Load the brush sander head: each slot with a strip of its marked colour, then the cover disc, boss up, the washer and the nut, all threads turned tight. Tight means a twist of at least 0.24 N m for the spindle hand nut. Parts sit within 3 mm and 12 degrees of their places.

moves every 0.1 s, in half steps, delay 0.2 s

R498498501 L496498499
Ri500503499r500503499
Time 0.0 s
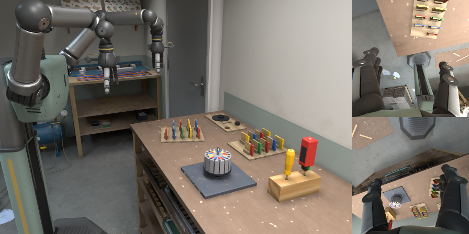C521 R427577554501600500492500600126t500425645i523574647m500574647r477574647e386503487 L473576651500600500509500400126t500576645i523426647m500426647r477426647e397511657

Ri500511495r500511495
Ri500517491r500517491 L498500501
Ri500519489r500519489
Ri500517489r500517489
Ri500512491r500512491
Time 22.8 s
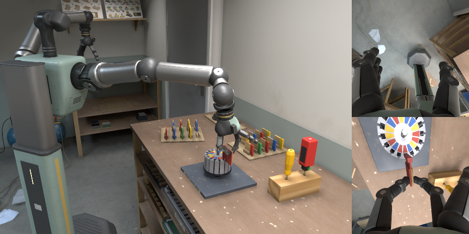C521 R550628494518598508591480537003t500491645i523604628m500511647r477604628e471556531 L345576750500600500592500461126t500576645i523426647m500426647r477426647e304511686

R498508501
R496510499
R496510499
hold
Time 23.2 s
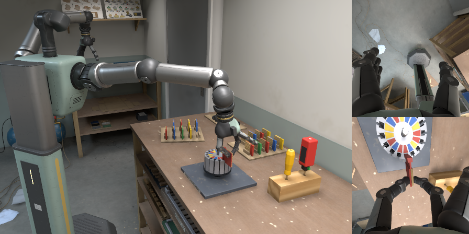C521 R550630494518598508591480537003t500491645i523604628m500511647r477604628e472557531 L345576750500600500592500461126t500576645i523426647m500426647r477426647e304511686

hold
hold
R496506499
R496516499
R498530501
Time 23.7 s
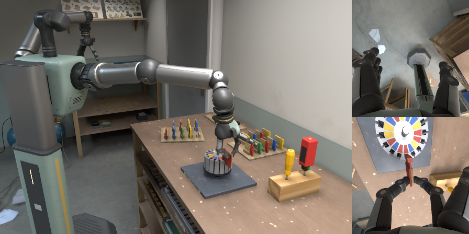C521 R550631494518598508591480537003t500491645i523604628m500511647r477604628e471558531 L345576750500600500592500461126t500576645i523426647m500426647r477426647e304511686

R497538499
R496542499
R496536499
R496528499
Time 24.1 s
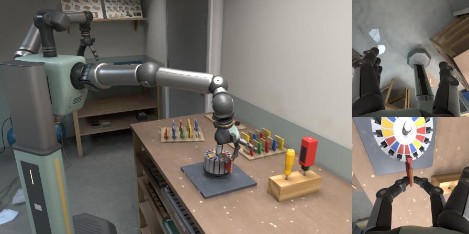C521 R550638494518598508591480537003t500491645i523604628m500511647r477604628e471562529 L345576750500600500592500461126t500576645i523426647m500426647r477426647e305511686

R496518499
hold
R497500499
hold
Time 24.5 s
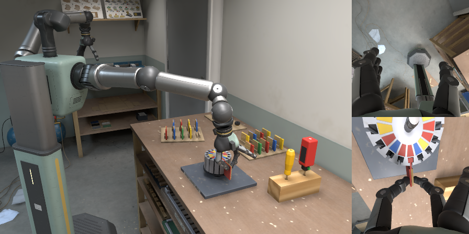C521 R550644494518598508591480537003t500491645i523604628m500511647r477604628e471564528 L345576750500600500592500461126t500576645i523426647m500426647r477426647e304511686

hold
Rt500499500m500489495
Rm500496499
R497498499m500501500
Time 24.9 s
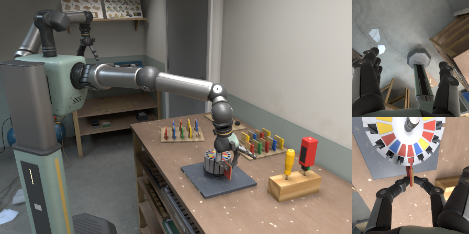C521 R550644494518598508591480537003t500491645i523604628m500511647r477604628e471564529 L345576750500600500592500461126t500576645i523426647m500426647r477426647e305511686

R496494499
R496482499m500501500
R496466501501498497500t500500499m500501500
R494444508501488497500t500497500m500503500
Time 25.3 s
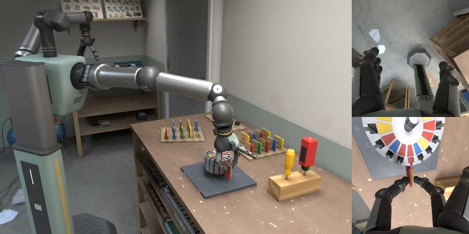C521 R550642494518598508591480537007t500489645i523604628m500513647r477604628e471563529 L345576750500600500592500461126t500576645i523426647m500426647r477426647e305511686

R491430522500478500500t500493500m500505500
R484434552500466500500m500503499
R475450584500452500500t500496500i500499501m500501499r500499501
R470470605500440500500t500498500m500499500
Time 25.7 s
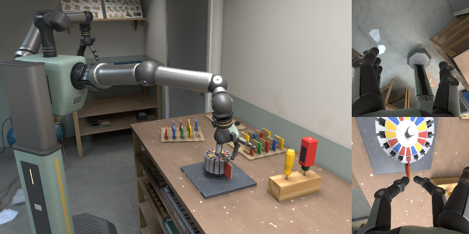C521 R549632497517598510586480547013t500486645i523604628m500516647r477604628e468553528 L345576750500600500592500461126t500576645i523426647m500426647r477426647e304511686

R468486618500428500500
R467500623500420500500m500499500
R469508622498416501500
R469512622498412501500
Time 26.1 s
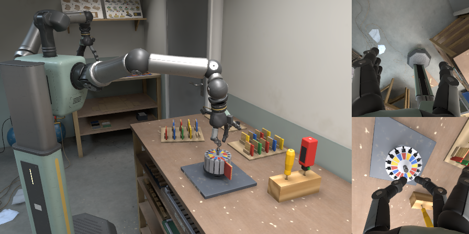C521 R543627524509598517548481586016t500483645i523603629m500516647r477603629e461543523 L345576750500600500592500461126t500576645i523426647m500426647r477426647e305511686

R468510620500410500500
R468508620500408500500
R468508625500404500500
R467510623500406500500
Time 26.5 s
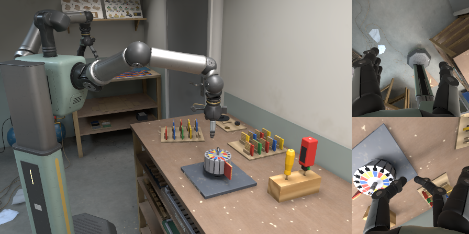C521 R536629551497599517483483597015t500483645i523603629m500516646r477603629e463538530 L345576750500600500592500461126t500576645i523426647m500426647r477426647e305511686

R468510625500406500500
R469510622499412498500
R468510625499414498500
R466510625500420500500
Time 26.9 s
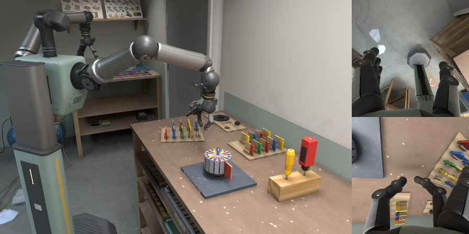C521 R530632577487599510425484564015t500483645i523603629m500516646r477603629e470534543 L345576750500600500592500461126t500576645i523426647m500426647r477426647e304511686

R467510623502428499500
R467514623502434499500
R469520616502446499500
R473532596502464499500
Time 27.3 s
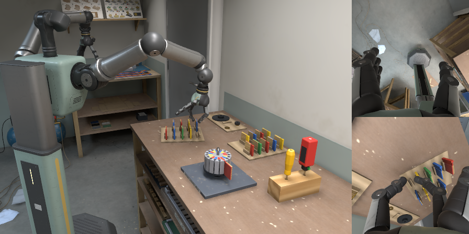C521 R523635604484599502402484514015t500483645i523603629m500516646r477603629e476532561 L345576750500600500592500461126t500576645i523426647m500426647r477426647e304511686

R479538568502482499500
R487536536502492499500
R495528510
R497514499
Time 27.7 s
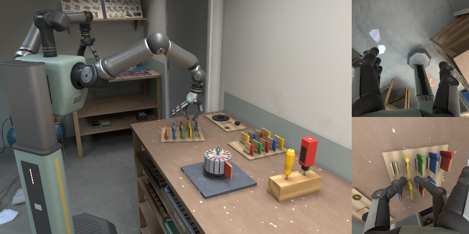C521 R519642619484599499401484497015t500483645i523603629m500516646r477603629e479535573 L345576750500600500592500461126t500576645i523426647m500426647r477426647e304511686

R497502499
hold
hold
R497506499
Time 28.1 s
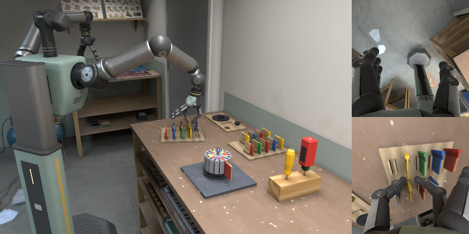C521 R519645620484599500401484496015t500483645i523603629m500516646r477603629e480536573 L345576750500600500592500461126t500576645i523426647m500426647r477426647e304511686

R497516499
R497528499
R497534499
R497530499
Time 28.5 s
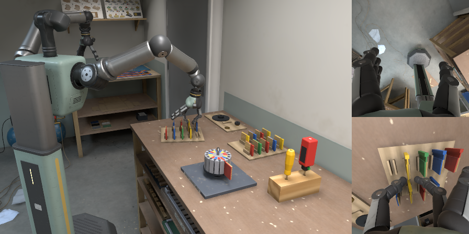C521 R519648620484599500401484496015t500483645i523603629m500516646r477603629e481538573 L345576750500600500592500461126t500576645i523426647m500426647r477426647e304511686

R498518501
R497506499
hold
hold
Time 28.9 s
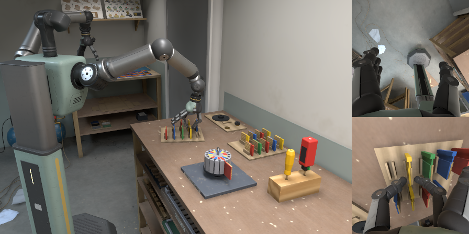C521 R519654620484599500401484496015t500483645i523603629m500516646r477603629e482541574 L345576750500600500592500461126t500576645i523426647m500426647r477426647e304511686

Rt500507500i500501499m500492499r500501499
R497498499m500491498
Rm500491498
Rt500505500m500492498
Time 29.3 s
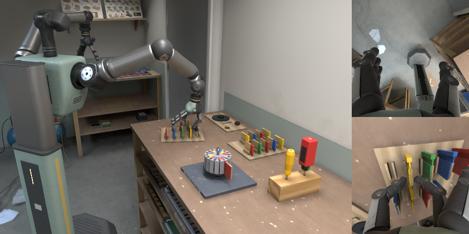C521 R519654620484599500401484496007t500486645i523603629m500511646r477603629e482541574 L345576750500600500592500461126t500576645i523426647m500426647r477426647e304511686

Rt500507500m500491498
Rt500509498m500490497
Rt500511497m500489496
Rt500512495m500487494
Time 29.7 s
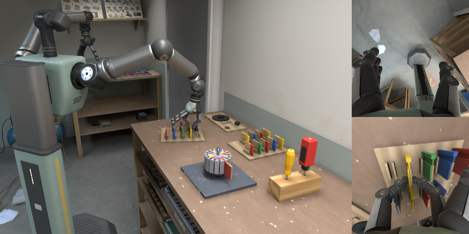C521 R519654620484599500401484496004t500489646i523604628m500510647r477604628e482541574 L345576750500600500592500461126t500576645i523426647m500426647r477426647e304511686

Rt500512494
Rt500512493
hold
hold
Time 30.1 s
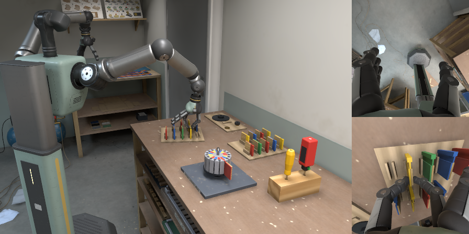C521 R519654620484599500401484496003t500491645i523604628m500511647r477604628e482541574 L345576750500600500592500461126t500576645i523426647m500426647r477426647e304511686

R496484499
R497468499
R497444499
R497422497
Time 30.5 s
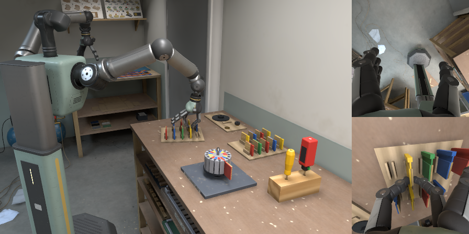C521 R519650620484599500401484496003t500491645i523604628m500511647r477604628e481540574 L345576750500600500592500461126t500576645i523426647m500426647r477426647e304511686

R495410491497494499500
R496412480498486501500
R497422453500474500500
R499436422500464500500
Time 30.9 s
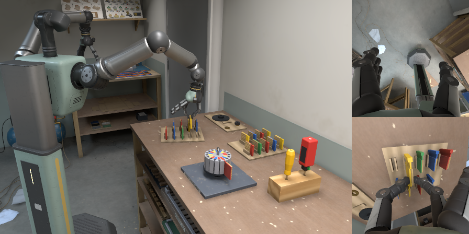C521 R519632618485599498402484489003t500491645i523604628m500511647r477604628e476530572 L345576750500600500592500461126t500576645i523426647m500426647r477426647e304511686

R499454397499454503500
R497472383499446503500
R497486377500438500500
R497492379500434500500
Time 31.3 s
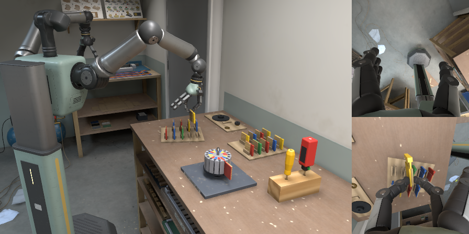C521 R519624598485599493410484459003t500491645i523604628m500511647r477604628e468520564 L345576750500600500592500461126t500576645i523426647m500426647r477426647e304511686

R497496377498430501500
R495498377498430501500e468478475
R496498375498428501500e470486461
R497498377498428501500e471494453
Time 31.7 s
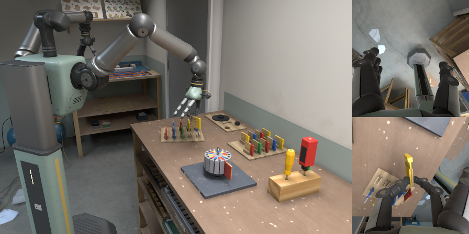C521 R519623568491599486447483417003t500491645i523604628m500511647r477604628e460514557 L345576750500600500592500461126t500576645i523426647m500426647r477426647e304511686

R497498377498428501500
R495498377500432500500
R495496377499436498500
R496498381499440498500
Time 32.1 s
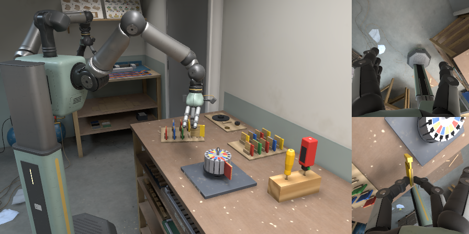C521 R519623545498599483490483402003t500491645i523604628m500511647r477604628e453511548 L345576750500600500592500461126t500576645i523426647m500426647r477426647e305511686

R496500381497446499500
R497502383497454499500
R497504398499468498500e497506486
R498506418499480498500e504510486
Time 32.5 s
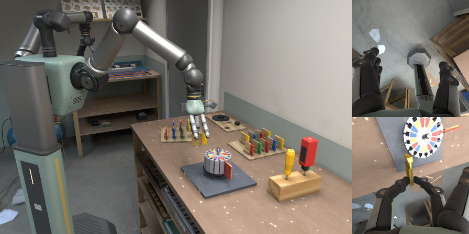C521 R519624516506598483532482407003t500491645i523604628m500511647r477604628e448510543 L345576750500600500592500461126t500576645i523426647m500426647r477426647e305511686

R497508448
R497510478500498500500
R496508493
hold
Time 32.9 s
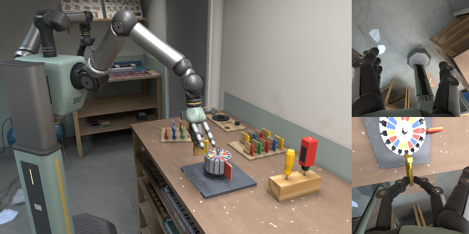C521 R519626507507598483537482409003t500491645i523604628m500511647r477604628e449512540 L345576750500600500592500461126t500576645i523426647m500426647r477426647e305511686

R497498499
hold
hold
R500500500497500499500
R504502501
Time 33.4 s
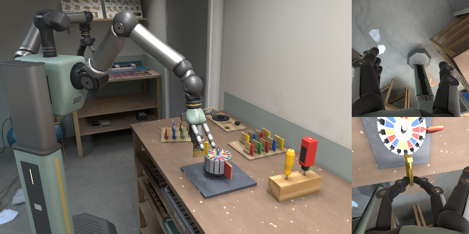C521 R519626507507598483537482409003t500491645i523604628m500511647r477604628e449513540 L345576750500600500592500461126t500576645i523426647m500426647r477426647e305511686

R507502502497500497500
R507502502497498497500
R503504501
R498506501
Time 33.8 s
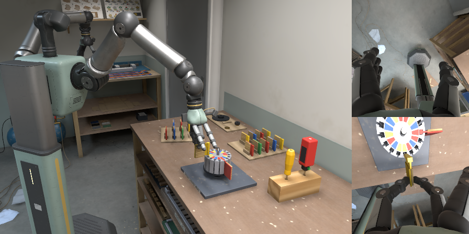C521 R521627507509598481538479410003t500491645i523604628m500511647r477604628e450513541 L345576750500600500592500461126t500576645i523426647m500426647r477426647e305511686

R497508499
R497508499
R497510499
R496508499
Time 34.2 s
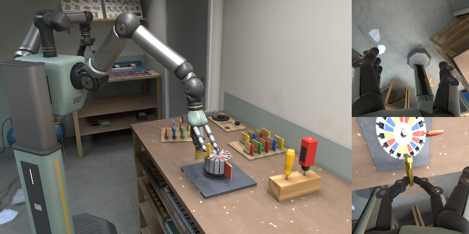C521 R522629507509598481538479410003t500491645i523604628m500511647r477604628e451514540 L345576750500600500592500461126t500576645i523426647m500426647r477426647e305511686

R496504499
R497500499
hold
hold
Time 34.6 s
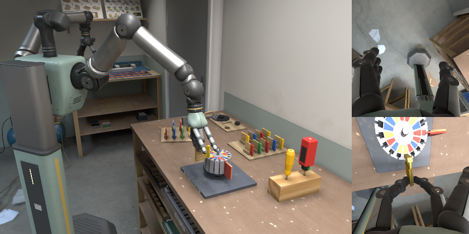C521 R521631507509598481538479410003t500491645i523604628m500511647r477604628e452515540 L345576750500600500592500461126t500576645i523426647m500426647r477426647e305511686

R497504499
R497514499
R497530499
R497540499
R497542499
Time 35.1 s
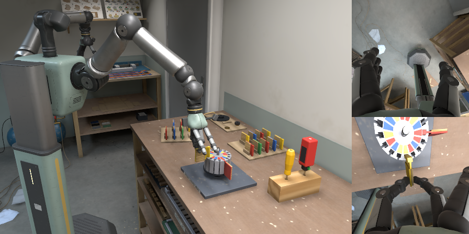C521 R521633507509598481538479410003t500491645i523604628m500511647r477604628e453516539 L345576750500600500592500461126t500576645i523426647m500426647r477426647e305511686

R497536499
R498528501
R497516499
R497508499
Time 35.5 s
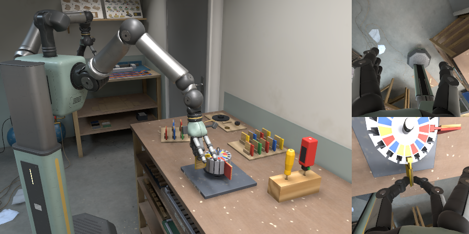C521 R521642507509598481538479410003t500491645i523604628m500511647r477604628e456521538 L345576750500600500592500461126t500576645i523426647m500426647r477426647e305511686

hold
hold
hold
hold
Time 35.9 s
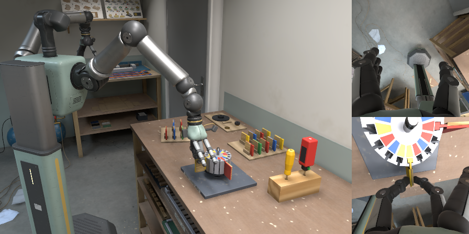C521 R521644507509598481538479410003t500491645i523604628m500511647r477604628e457521538 L345576750500600500592500461126t500576645i523426647m500426647r477426647e305511686

hold
R498498501
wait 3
Rt500499500m500496499
Rt500499500m500499500
R497496499m500501500
R497492499
R497482499t500500499m500501500
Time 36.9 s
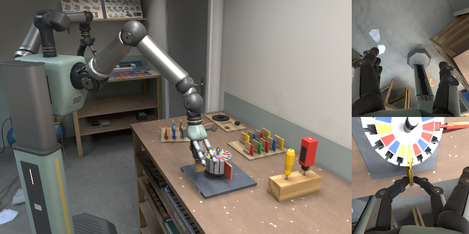C521 R521644507509598481538479410006t500489645i523604628m500512647r477604628e457521538 L345576750500600500592500461126t500576645i523426647m500426647r477426647e305511686

R498472501500502500500t500499500m500501500
R495464510500506500500t500495500m500504500
R491462524500510500500m500504499
R486468551500520500500t500495500m500502500e485480513
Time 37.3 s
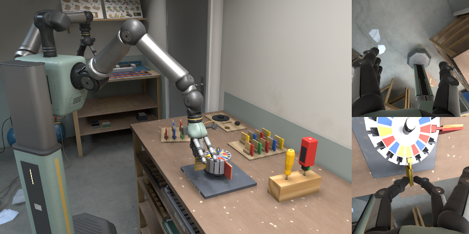C521 R521639508509598480536479409009t500488645i523604628m500514647r477604628e455518539 L345576750500600500592500461126t500576645i523426647m500426647r477426647e305511686

R480478580501532502500i500499501r500499501e492484513
R476488605503546501500m500499500e501490516
R473496615503554501500
R472502619501562502500
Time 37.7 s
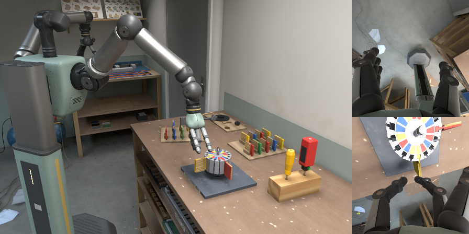C521 R518634524504598480514479403016t500483645i523603629m500516647r477603629e453514542 L345576750500600500592500461126t500576645i523426647m500426647r477426647e305511686

R472504619502568499500
R472506619502572499500
R474506616502574499500
R474506616502576499500
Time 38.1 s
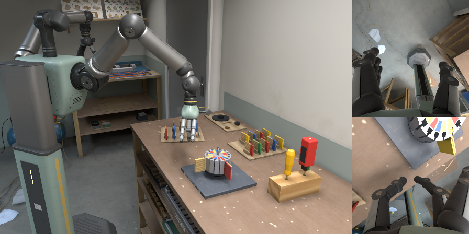C521 R512635551495598482466481408015t500483645i523603629m500516647r477603629e457516545 L345576750500600500592500461126t500576645i523426647m500426647r477426647e305511686

R472506619504576499500
R472506619504574499500
R472506617502572499500
R472506617501568497500
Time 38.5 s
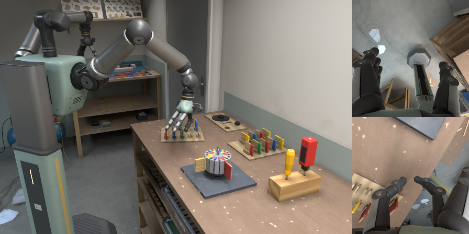C521 R506637577487599489423483439015t500483645i523603629m500516647r477603629e463523545 L345576750500600500592500461126t500576645i523426647m500426647r477426647e305511686

R474506616501562497500
R474508616501554497500
R472512613502548499500
R477518594502534499500
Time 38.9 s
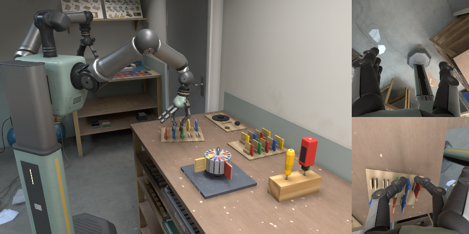C521 R501638599485599496404484476015t500483645i523603629m500516647r477603629e472534549 L345576750500600500592500461126t500576645i523426647m500426647r477426647e304511686

R482524571500518500500
R489526542
R492522515
R496510501
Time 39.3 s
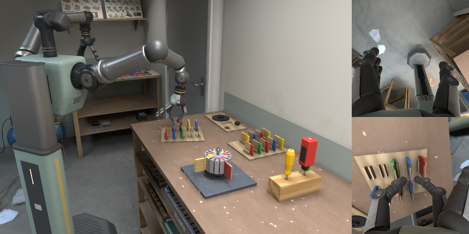C521 R497643618484599499401484497015t500483645i523603629m500516647r477603629e479543556 L345576750500600500592500461126t500576645i523426647m500426647r477426647e304511686

R497502499502500499500
R497498499
hold
R497498499
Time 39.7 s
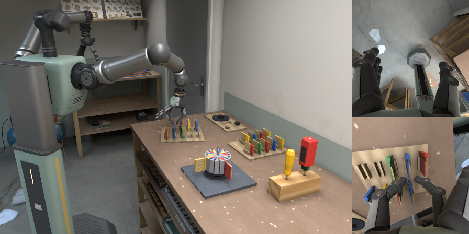C521 R497645619484599499401484497015t500483645i523603629m500516647r477603629e480544557 L345576750500600500592500461126t500576645i523426647m500426647r477426647e304511686

R496506499
R496514499
R496526499500498500500
R496534499
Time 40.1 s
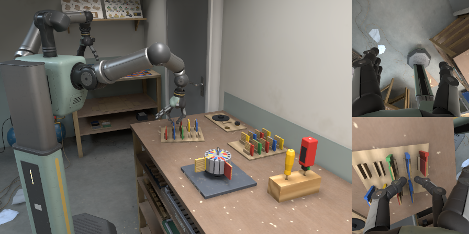C521 R496647620484599499401484497015t500483645i523603629m500516647r477603629e480545557 L345576750500600500592500461126t500576645i523426647m500426647r477426647e304511686

R496530499
R497520499
hold
hold
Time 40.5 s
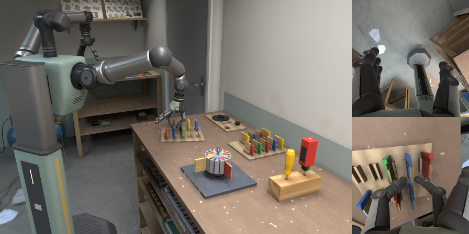C521 R496654620484599499401484497015t500483645i523603629m500516647r477603629e482548558 L345576750500600500592500461126t500576645i523426647m500426647r477426647e304511686

hold
hold
Rt500507500i500501499m500491499r500501499
Rm500490498
Rm500490498
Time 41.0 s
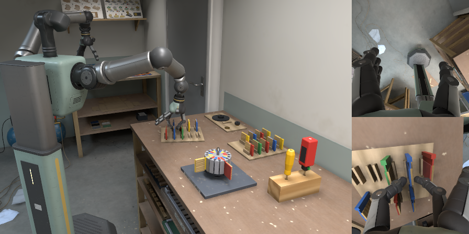C521 R496654620484599499401484497013t500484645i523603629m500515647r477603629e482548558 L345576750500600500592500461126t500576645i523426647m500426647r477426647e304511686

Rt500505500m500493498
Rt500507499m500489495
Rt500509498m500487494
Rt500511497
Rt500513496
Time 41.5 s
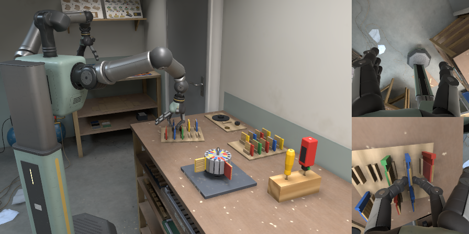C521 R496654620484599499401484497004t500488646i523604628m500509646r477604628e482548558 L345576750500600500592500461126t500576645i523426647m500426647r477426647e304511686

Rt500514494
Rt500514493
hold
hold
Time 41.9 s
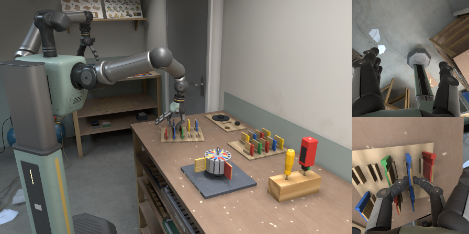C521 R496654620484599499401484497003t500491646i523604628m500511647r477604628e482548558 L345576750500600500592500461126t500576645i523426647m500426647r477426647e304511686

R495486497
R497470497
R497446497
R497426497
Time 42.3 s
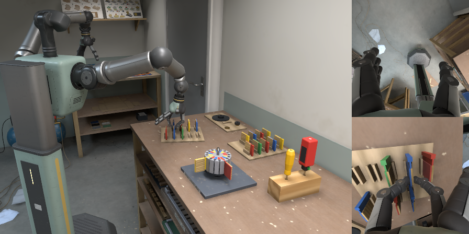C521 R496652620484599499401484497003t500492645i523604628m500512647r477604628e481547558 L345576750500600500592500461126t500576645i523426647m500426647r477426647e304511686

R497412492500496500500e471432501
R500412481500490500500e465424501
R508420455500482500500
R514434430500476500500
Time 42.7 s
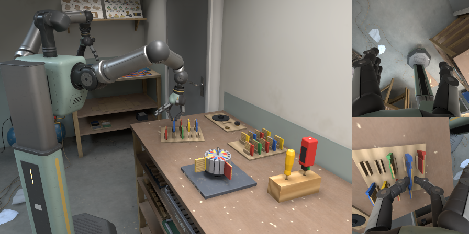C521 R496636619484599499401484494003t500492645i523604628m500512647r477604628e475534556 L345576750500600500592500461126t500576645i523426647m500426647r477426647e304511686

R521454406499468503500
R526470390499462503500
R528484383498458501500
R526494384498456501500
